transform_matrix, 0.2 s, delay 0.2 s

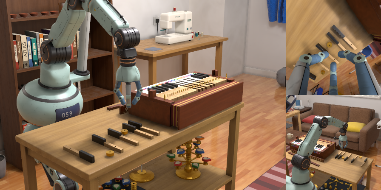R 540 -75 133, -1 2 -100, 96 27 -1, 29, tips 0 -23 146, 20 11 147, -20 11 146. Base. Camera 1543 -1056 602, -66 69 -30, 73 69 -1
matrix: -0.267 0.963 -0.014 0.540 0.963 0.268 0.023 -0.075 0.026 -0.007 -1.000 0.133; gripper: 0.029; thumb: 0.000 -0.023 0.146; index: 0.020 0.011 0.147; middle: -0.020 0.011 0.146
base: 0.000 0.000 0.000

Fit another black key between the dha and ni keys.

matrix: -0.758 0.652 -0.004 0.561 0.652 0.758 0.013 -0.187 0.011 0.008 -1.000 0.102; index: 0.019 0.011 0.147; middle: -0.020 0.012 0.146
